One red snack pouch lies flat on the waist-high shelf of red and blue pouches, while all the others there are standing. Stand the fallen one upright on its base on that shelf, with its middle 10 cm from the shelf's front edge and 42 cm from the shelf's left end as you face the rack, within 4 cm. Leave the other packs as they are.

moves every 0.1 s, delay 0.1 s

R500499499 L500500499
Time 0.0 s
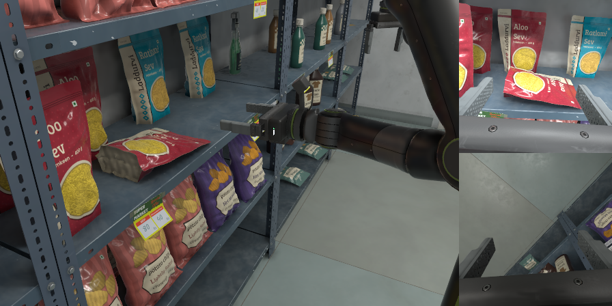C527 R630577593500600500405500469110e659547530 L502581454412507548548501588110e585559366

L500501500501500499500
L501502501502499498500
L501505503505498496500
L501509506508496493500
L501512509510495491500
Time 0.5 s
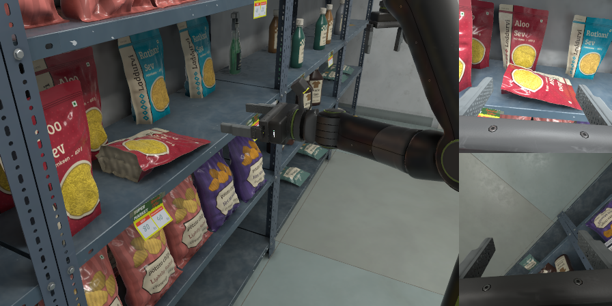C527 R630577593500600500405500469110e659547530 L502582456412509546546494589110e586560367

L501514510511495490500
L501515511512495489500
L501516511512494488500
R501499498 L501516511512494488500
L501516512512495489500
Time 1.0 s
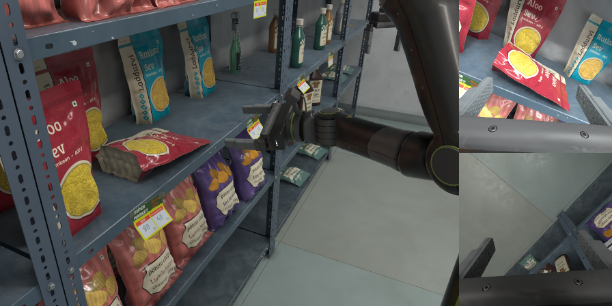C527 R630577593500600500405500469110e659547530 L503591462410518539532466588110e588566377

L501516512512495489500
L501516512512494488500
L501516513513494488500
L501517513513494489500
L501517513512494489500
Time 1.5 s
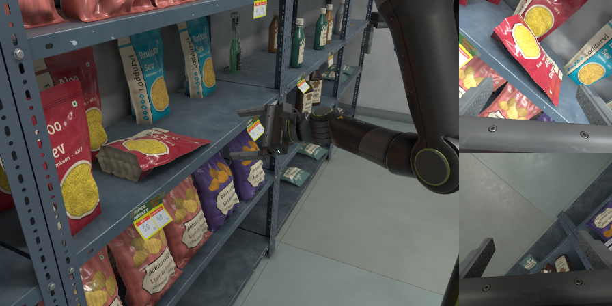C527 R630577593500600500405500469110e659547530 L503600470411528535513440579110e587571386

L500517513512495488500
L500517515512495488500
L500518515512494489500
L500519516512494489500
L499519517512495488500
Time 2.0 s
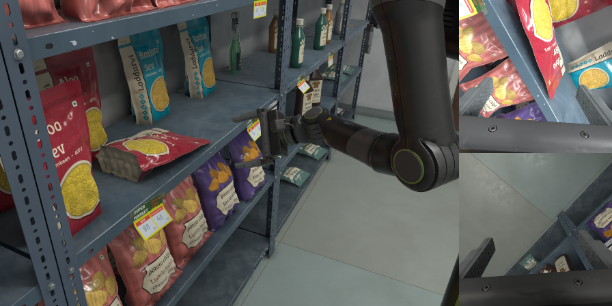C527 R630577593500600500405500469110e659547530 L503610478414539533490423563110e582575394

L498519518512495488500
L496520519513494489500
L494520520513494489500
L492520522512495488500
L486520524512495488500
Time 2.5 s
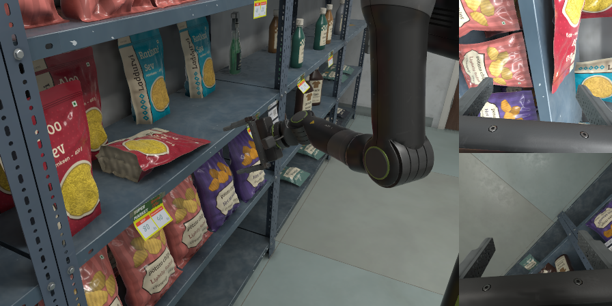C527 R630577593500600500405500469110e659547530 L501621489420548535467415541110e574579402

L480519526512494488500
L474517527509496491500
L468515527505498495500
L466511524
L469507520
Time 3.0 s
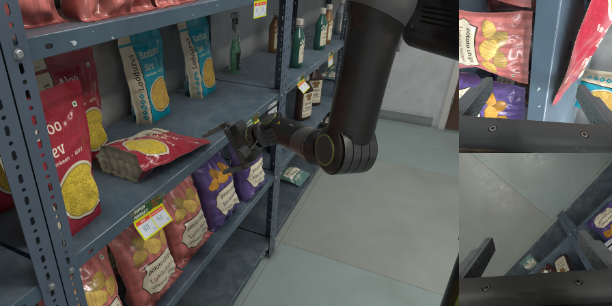C527 R630577593500600500405500469110e659547530 L486631504425554538451416524110e555582415

L474505515
L479503511
L485501507
L492500504
L496500501
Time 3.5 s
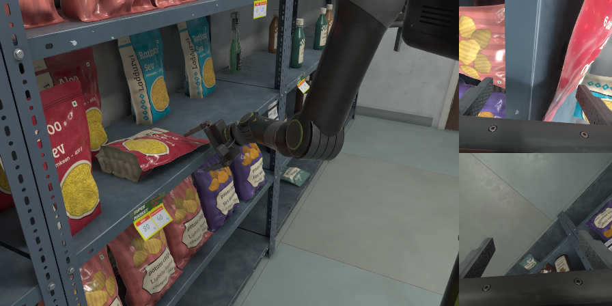C527 R630577593500600500405500469110e659547530 L474634511425555538451416524110e542580425

L499499500
hold
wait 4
L502499499
hold
hold
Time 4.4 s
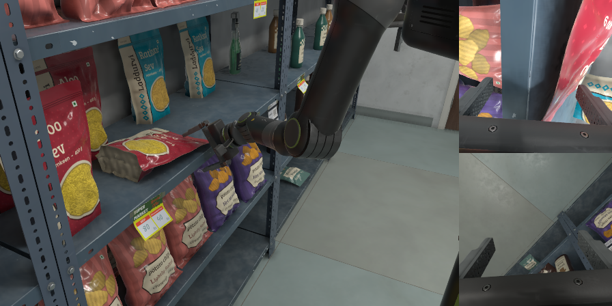C527 R630577593500600500405500469110e659547530 L473634512425555538451416524110e541580426

hold
L500500499
L500502499
L500503499
L501504500
L501504500
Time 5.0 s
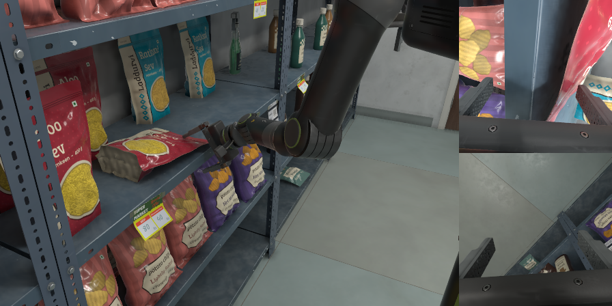C527 R630577593500600500405500469110e659547530 L473635511425555538451416524110e541580426

L501504499
L500504499
L500504499
L501504499
L501504499
